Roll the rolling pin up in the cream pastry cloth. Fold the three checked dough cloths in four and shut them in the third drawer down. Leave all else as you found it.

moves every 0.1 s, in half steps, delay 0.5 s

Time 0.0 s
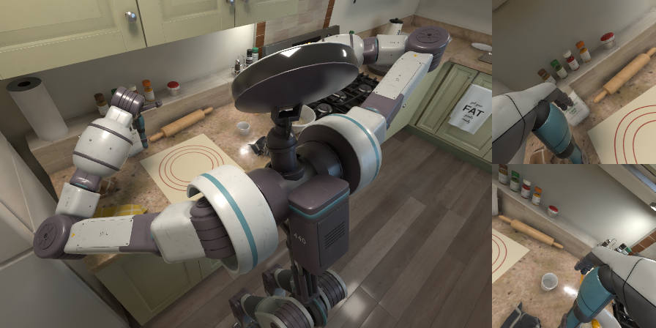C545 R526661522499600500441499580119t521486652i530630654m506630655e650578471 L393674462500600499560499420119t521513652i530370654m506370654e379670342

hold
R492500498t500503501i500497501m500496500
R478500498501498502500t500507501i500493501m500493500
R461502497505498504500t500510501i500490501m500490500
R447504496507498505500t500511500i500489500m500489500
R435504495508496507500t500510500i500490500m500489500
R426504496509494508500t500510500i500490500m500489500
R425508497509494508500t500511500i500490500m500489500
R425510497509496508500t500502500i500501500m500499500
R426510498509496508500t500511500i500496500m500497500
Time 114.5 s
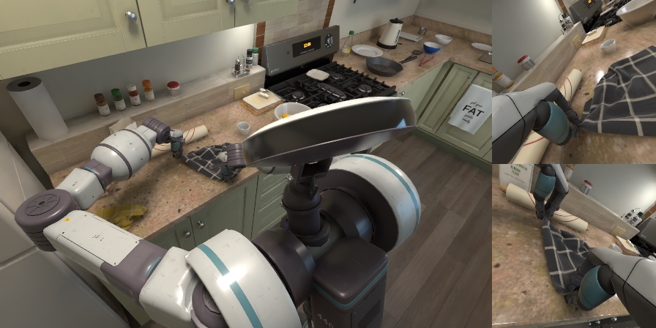C545 R484714447499600500475500597000t521545655i530564655m505563655e601685451 L427707470499600500491500400000t520453653i530435655m503440654e387639338

hold
hold
R501506502
hold
hold
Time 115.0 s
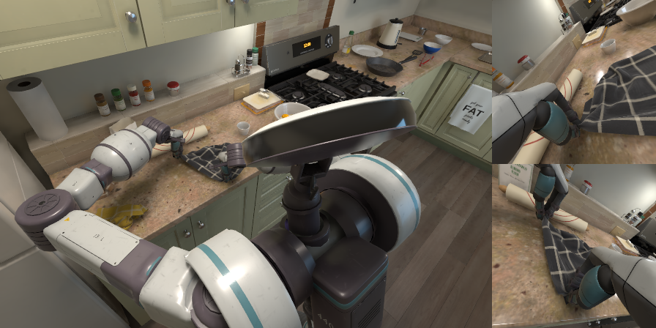C545 R484714447499600499474500597000t521546654i532561654m504559654e601685451 L427707470499600500491500400000t520453653i530435655m503440654e387639338

R501508502
hold
hold
R501506502
hold
hold
R501508502
hold
hold
R501506502
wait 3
R501494502502496499500 L497492499500498500500
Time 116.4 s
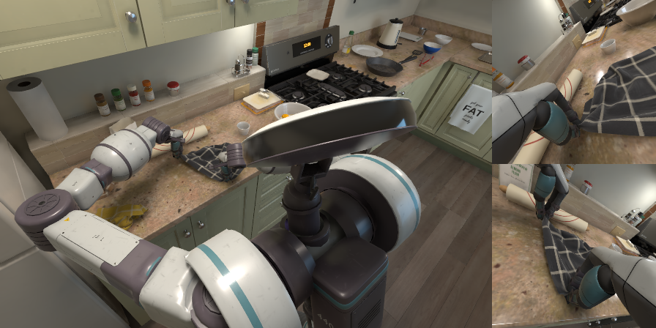C545 R484714447499600499474500597000t520546654i530562655m504559654e601686451 L427707470499600500491500400000t520453653i530435655m503440654e387639338

R501482502501492497500 L494480494500496500500
R499462503502486499500 L491466489500494500500
R498450501502482499500 L490456483500494500500
R500440500500480500500 L492448477502492499500e487470477
R500436500500478500500 L491444473501490497500e485466474
R501436502501476502500e514460517 L492444470502488499500
R503440505503476501500e520460514 L495446466503486501500
R506442506504478502500e525460511 L498446460503484501500
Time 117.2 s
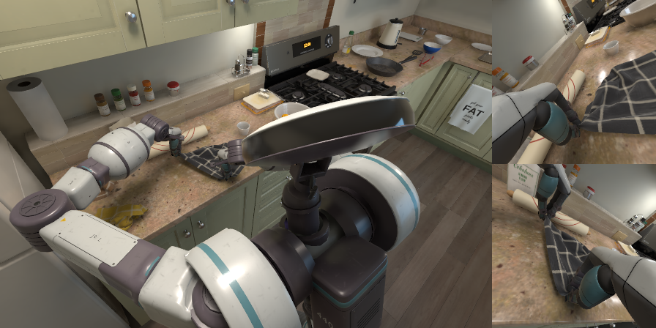C545 R484707447500600501466500594000t520546654i530562655m504559654e601682453 L426701468499600500494500400000t520453653i530435655m503440654e386636335

R508444507502478503500 L502448455503484501500
R509446508502476503500 L505452451503484501500
R510444510502476503500 L506450450503484501500
R510446510502476503500 L509450451503484501500
R512446509502476503500 L511450450503484501500
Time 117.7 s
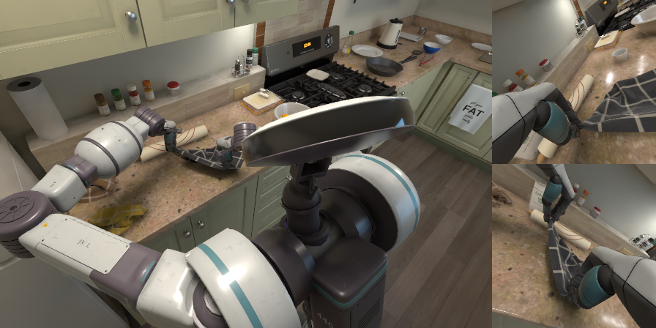C545 R484691448499600503447497585000t520547654i530562655m504559654e605672457 L424686460499600503506503400000t520453653i530435655m503440654e382628326

R510446510502478503500 L514450451504484500500
R510444510504478502500 L515448453504486500500e494472469
R507444508502478503500 L515448457503488501500
R504442507502480503500 L516450459501488502500
R502444508502482503500 L517450461501490502500
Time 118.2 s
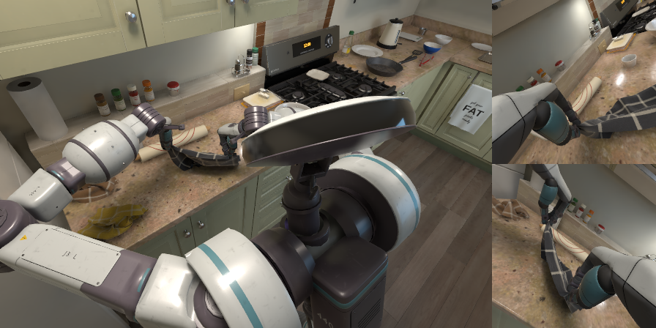C545 R487678450496600505432494573000t520547654i530562655m504559654e612665458 L426674449498600506519507402000t520453653i530435655m503440654e379624318

R502444508500484504500 L518448462503492501500
R502442508500484504500e512470505 L520448461503492501500
R502442508502484503500 L521448460503492501500e500468484
R501440506502484503500 L521448460503492501500e500468484
R501442506500484504500 L520446461503492501500e501470486
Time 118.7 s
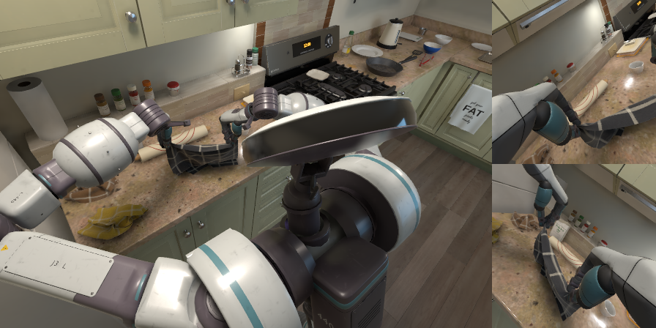C545 R488662453492599507418490557000t520547654i530562655m504559654e618656459 L430659436496599510531511406000t520453653i530435655m503440654e377617309

R499442507500484504500 L521448460501492502500e501472490
R499442507502484503500 L522448462501492502500e504464491
R499444507502484503500 L522452467501492502500
R498450505502486503500 L522456469503494501500
R498464505501490502500 L518468476501494502500
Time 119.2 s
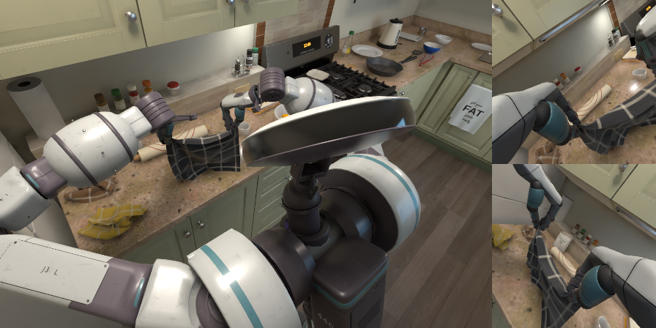C545 R489647454488599507411486544000t519547654i530562655m504559654e619650460 L435646426495599514538515409000t520453653i530435655m503440654e377610304

R499472503501494502500 L512476484
R499486503498496501500 L505488493500498500500
hold
R500500500500500500500
hold
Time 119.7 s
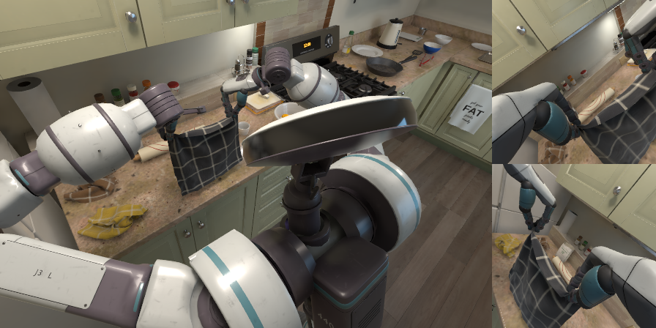C545 R488633456484598507407483532000t519547654i530562655m504559654e617645462 L440634418492598516544518412000t520453653i530435655m503440654e378603302

R500500500
hold
hold
L500500500
hold
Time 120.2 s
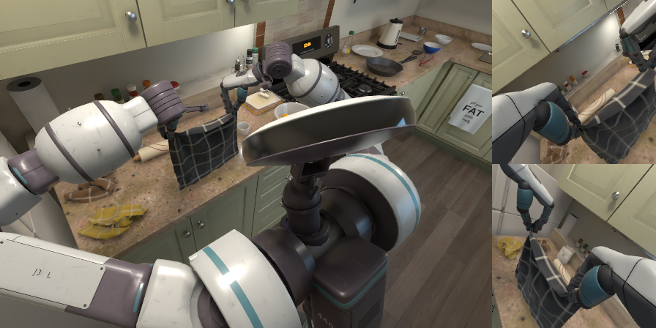C545 R488632456484598506407482531000t519547654i530562655m504559654e617645462 L441632417492598516544518412000t520453653i530435655m503440654e378602302

hold
hold
hold
hold
hold
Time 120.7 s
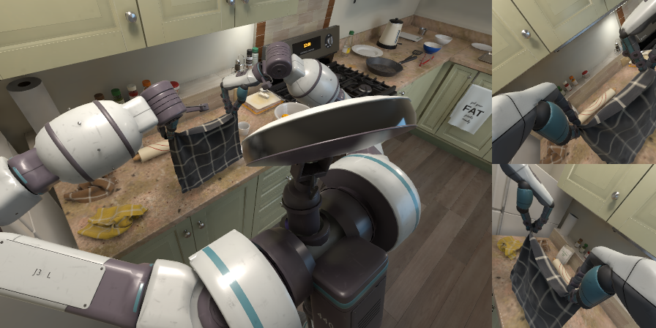C545 R488632456484598506407482531000t519547654i530562655m504559654e617645462 L441632417492598516544517412000t520453653i530435655m503440654e378602302

hold
hold
hold
hold
hold
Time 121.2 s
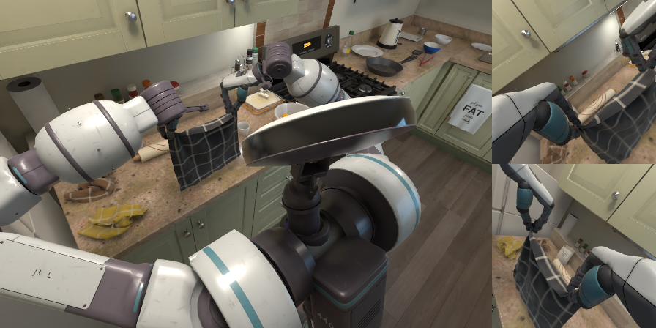C545 R488632456484598506407482531000t519547654i530562655m504559654e617645462 L441632417492598516544517412000t520453653i530435655m503440654e378602302

hold
hold
hold
hold
hold
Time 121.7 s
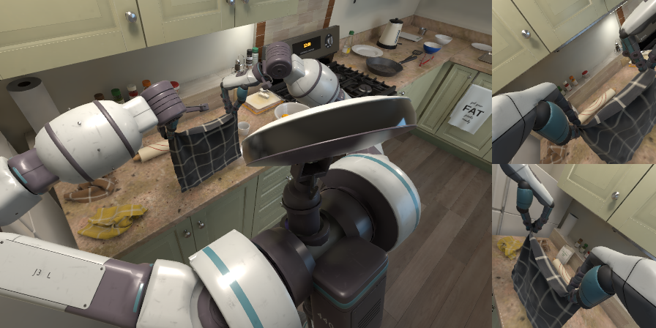C545 R488632456484598506407482531000t519547654i530562655m504559654e617645462 L441632417492598516544517412000t520453653i530435655m503440654e378602302

hold
hold
hold
R504508495 L504502495
R507516489 L507506489
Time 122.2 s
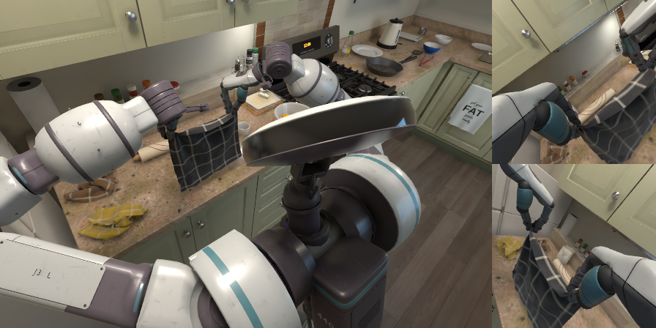C545 R488632456484598506407482531000t519547654i530562655m504559654e617645462 L441632417492598516544517412000t520453653i530435655m503440654e378602302

R512526484499500498500 L512510484497500499500
R512532481 L512514481
R511538482498500497500 L512520484497500499500
R508540486 L511524487497500499500
R504542491498500497500 L507526492496500498500
R502542496 L502528496496500498500
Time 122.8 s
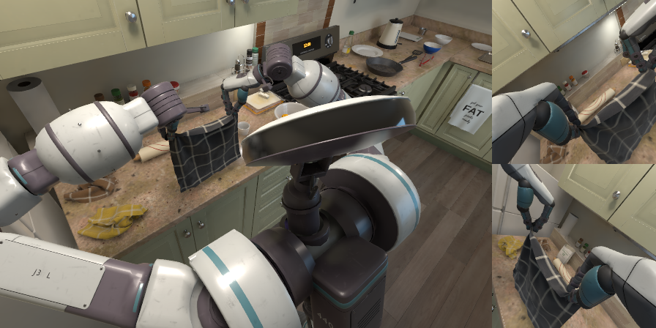C545 R489634455484598506407483531000t519547654i530562655m504559654e619646461 L442633415492598516544517412000t520453653i530435655m503440654e378603302

R498542501498500497500 L498530501496500498500e496510498
R494540506498500497500 L495532507496500498500e498508501
R487538514498500497500 L488536516
R483534523500500496500 L482536524497500499500
R481538527 L479540528496500498500
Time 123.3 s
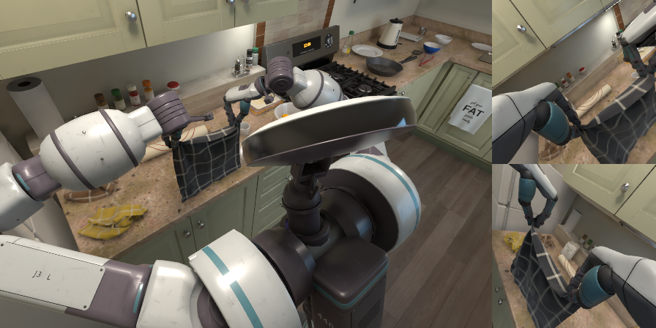C545 R492644451486599505406485531000t519547654i530562655m504559654e624649459 L445639412493599513544514412000t520453653i530435655m503440654e377605301

R479536528498500497500 L479538528496500498500
R479532528 L479534528
R481530527501500497500 L481530527497500499500
R480530525501500497500 L478528526
R478530526 L478528526499500498500e501508506
